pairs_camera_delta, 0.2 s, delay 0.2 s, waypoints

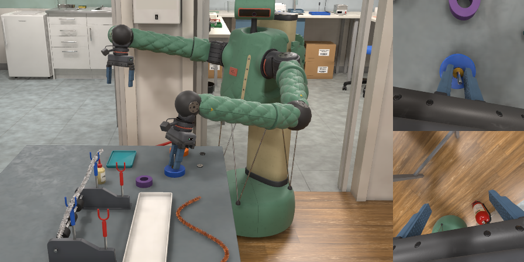R -341 -214 1948, -8 98 21, -87 -17 47, 110. L -74 111 1469, -23 95 20, -56 -30 78, 21. Camera 654, 1 -94 -35

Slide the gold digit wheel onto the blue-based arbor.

R: position x=+32 y=+18 z=-31 rotation rx=+0.3 ry=+0.8 rz=+0.0 grip=-37 | L: position x=-1 y=-1 z=+0 rotation rx=+0.2 ry=+0.0 rz=-0.2 grip=+21
